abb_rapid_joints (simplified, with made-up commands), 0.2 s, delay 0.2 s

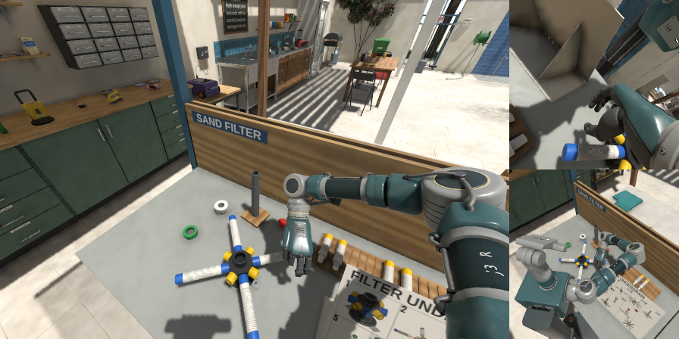R joints 89 43 -115 88 127 -92 -130, 414 -186 115, -13 3 -99, -96 23 14, 30, tips 15 24 124, 24 69 125, 6 70 126, -10 40 66, -21 39 60. Torso joints 807. Base. Camera 140 -17 682, 78 -11 -61, -14 -99 0
MoveAbsJ [88.9,43.4,-114.9,87.5,126.7,-91.7,-130.2], v10, fine, tool0;
g_MoveTo 29.9;
Set_thumb [15.0,24.4,124.4];
Set_index [23.9,69.0,125.1];
Set_middle [6.0,69.6,125.6];
Set_ring [-9.7,40.4,66.0];
Set_little [-21.4,38.7,59.6];
Set_torso [807.5];
Set_base [0.0,0.0,0.0];

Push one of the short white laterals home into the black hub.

MoveAbsJ [86.8,61.7,-112.7,87.2,133.2,-73.8,-110.4], v400, fine, tool0;
g_MoveTo 29.7;
Set_thumb [14.5,24.1,124.4];
Set_middle [6.0,69.5,125.6];
Set_ring [-9.8,40.1,65.6];
Set_little [-21.2,38.7,59.7];
Set_torso [809.8];
Set_base [0.0,-0.1,0.0];
